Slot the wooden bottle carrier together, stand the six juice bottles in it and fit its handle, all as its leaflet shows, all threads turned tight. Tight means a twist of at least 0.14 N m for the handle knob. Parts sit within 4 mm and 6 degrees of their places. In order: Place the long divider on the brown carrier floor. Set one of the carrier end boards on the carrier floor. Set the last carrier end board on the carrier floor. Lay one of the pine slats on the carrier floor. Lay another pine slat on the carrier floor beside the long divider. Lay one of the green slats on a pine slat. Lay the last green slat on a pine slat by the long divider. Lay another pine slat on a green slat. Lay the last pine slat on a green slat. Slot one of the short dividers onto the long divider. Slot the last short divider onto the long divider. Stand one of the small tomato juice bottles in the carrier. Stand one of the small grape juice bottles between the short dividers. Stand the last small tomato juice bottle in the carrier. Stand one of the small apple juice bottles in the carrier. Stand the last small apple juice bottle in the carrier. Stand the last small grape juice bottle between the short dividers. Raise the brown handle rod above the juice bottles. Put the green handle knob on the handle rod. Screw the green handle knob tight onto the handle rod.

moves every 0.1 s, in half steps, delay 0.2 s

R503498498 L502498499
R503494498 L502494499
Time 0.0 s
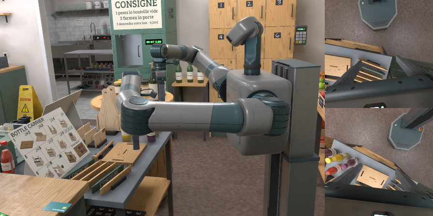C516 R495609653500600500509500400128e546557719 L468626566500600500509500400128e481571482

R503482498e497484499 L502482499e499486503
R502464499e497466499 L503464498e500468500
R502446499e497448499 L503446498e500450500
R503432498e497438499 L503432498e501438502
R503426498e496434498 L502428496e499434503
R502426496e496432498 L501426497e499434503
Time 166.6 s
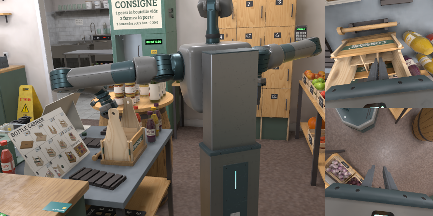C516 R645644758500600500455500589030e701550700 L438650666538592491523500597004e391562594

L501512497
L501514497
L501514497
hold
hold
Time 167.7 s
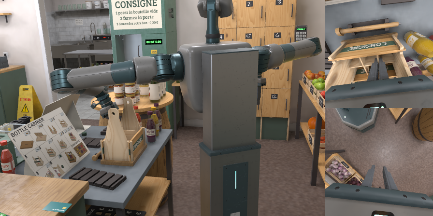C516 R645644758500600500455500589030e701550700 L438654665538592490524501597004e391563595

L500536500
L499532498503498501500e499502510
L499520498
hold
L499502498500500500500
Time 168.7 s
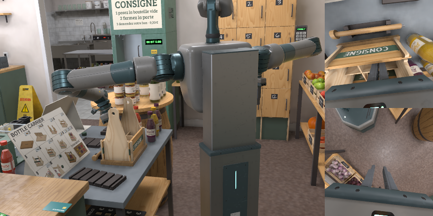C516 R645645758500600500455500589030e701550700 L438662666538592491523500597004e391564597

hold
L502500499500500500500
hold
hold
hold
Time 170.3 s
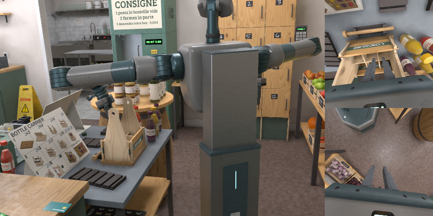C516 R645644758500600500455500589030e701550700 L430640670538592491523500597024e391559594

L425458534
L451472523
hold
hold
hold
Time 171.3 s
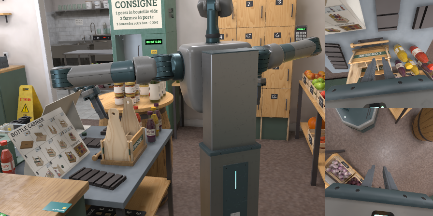C516 R645645757500600500455500589030e701550699 L414632677538592491523500597024e390559598

B461520486
B453525483
B447528481
B443530479
B442531479
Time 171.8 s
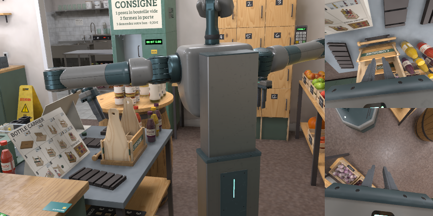C516 R648644729500600500460500592030e701550668 L412631661537592489528500596024e385559584

B443530479
B447528480
B454524483
B463519486
B473514490
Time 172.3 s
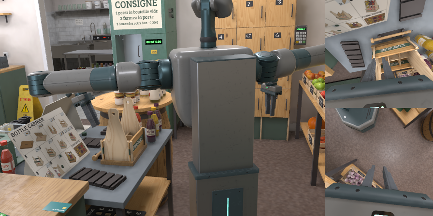C516 R649644691500600500467500594030e697550627 L409632640536592486535500594024e376559566

B485508494
hold
hold
hold
L502496496
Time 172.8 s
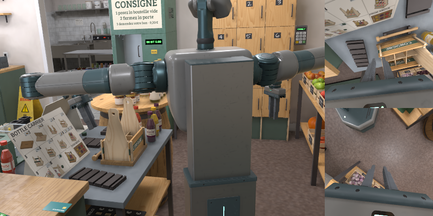C516 R649644681500600500468500595030e696550616 L408632636536592485537500593024e374559562

hold
hold
hold
hold
hold
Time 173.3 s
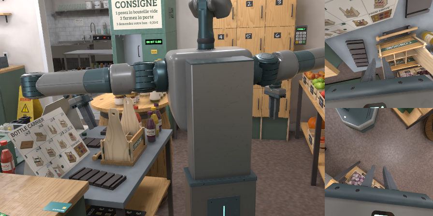C516 R649644681500600500468500595030e696550615 L408632635536592485537500593024e374559561

hold
hold
L480480491501500502540
L459462485503498505540
L430436477502496508528
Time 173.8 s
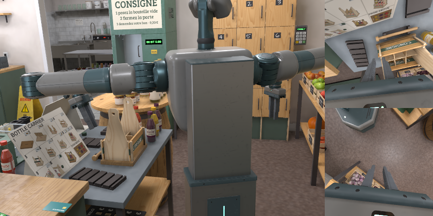C516 R649644681500600500468500595030e696550615 L408631635536592485537500593038e374559561

L412420469503496510500
L401408466504496511500
L394404463504496511500
L392402464505496513500
L392404464503496512500
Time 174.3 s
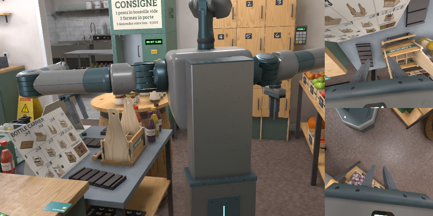C516 R649644681500600500468500595030e696550615 L391617630530595489535500594066e373555553

L391406463504496514500
L389410462504494514500
L380422460504494514500
L374440457504494514500
L366470455505494516500
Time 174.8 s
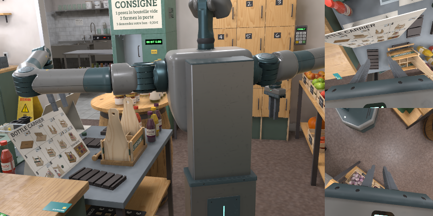C516 R649644681500600500468500595030e696550616 L369599624523597493532499595066e373553548

L363500454503494517500
L366532455503494517500
L369556457503496517500
L375572458503496517500
L378580459503496517500
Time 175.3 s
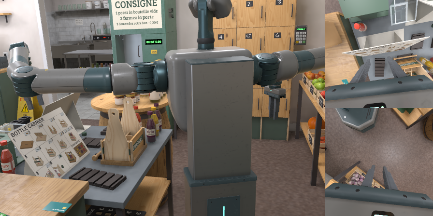C516 R649644681500600500468500595030e696550616 L343599615514599497528499596066e374552545

L380582460504496514500
L380584460504496514500
L380584460505496516500
L384584462503496517500
L413576471
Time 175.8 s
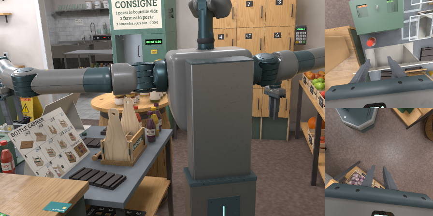C516 R649644681500600500468500595030e696550616 L319615608506600499525499597066e374554546

L445564482501498509500
L473544490
hold
hold
hold
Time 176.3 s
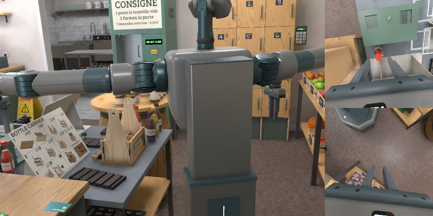C516 R649644681500600500468500595030e696550616 L308627604501600500524500597066e373556551

hold
hold
hold
L504498500
hold
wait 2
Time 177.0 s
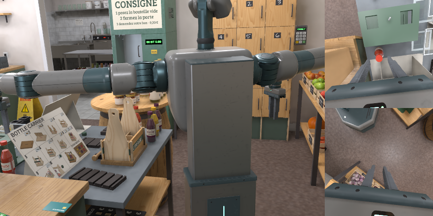C516 R649644681500600500468500595030e696550616 L308627604500600500524500597066e373556550

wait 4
L502512499501498502500
L502530499
L501552497
L501562497
L502558499
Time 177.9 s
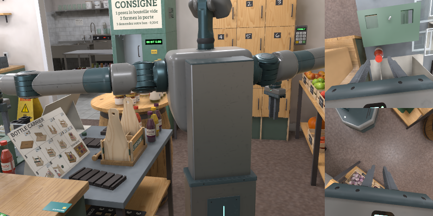C516 R649644681500600500468500595030e696550616 L308631604500600500523500597066e373556550

L502542499
L503524498
hold
hold
hold
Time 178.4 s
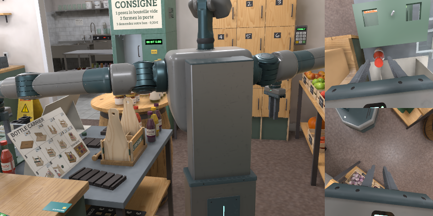C516 R649644681500600500468500595030e696550616 L308640604500600500523500597066e373558551

hold
L501496497500500500460
L501496497500500500460
L502496499500500500460
L502498499500500500490
L502498499500500500490
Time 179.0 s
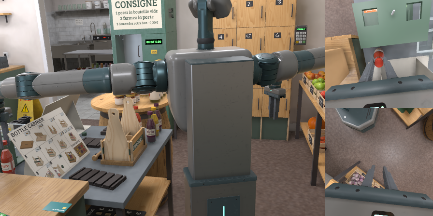C516 R649644681500600500468500595030e696550616 L308640604500600500523500597029e373558551

L502498499500500500490
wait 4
L502484499
L502464499
L502428499
L503394498
L503362498
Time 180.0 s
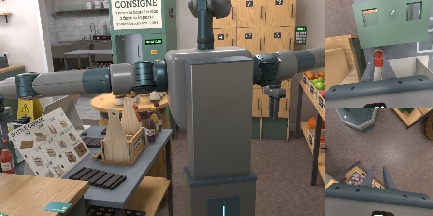C516 R648644681500600500468500595030e696550616 L308638604500600500523500597029e373557551

L502348496503500501500
L502342496
L502342496
L503342498
L503348498
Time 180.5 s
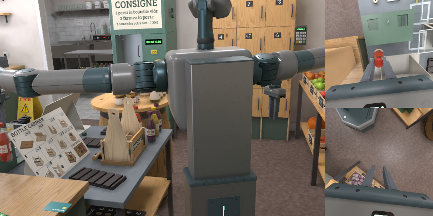C516 R649644681500600500468500595030e696550616 L308611604500600500523500597029e373554551

L504378500
L506412499
L504440500e503476528
L504450500e503472521
L503454501e504468519
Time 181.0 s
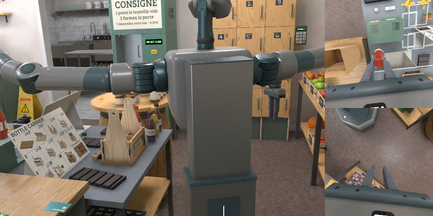C516 R649644681500600500468500595030e696550616 L308587604500600500523500597029e373550559

L504454500e504464514
L504452500e505464513
L507450500500502500500e508460509
L512446504501504502500e503458510
L517442509500506500500e510450508
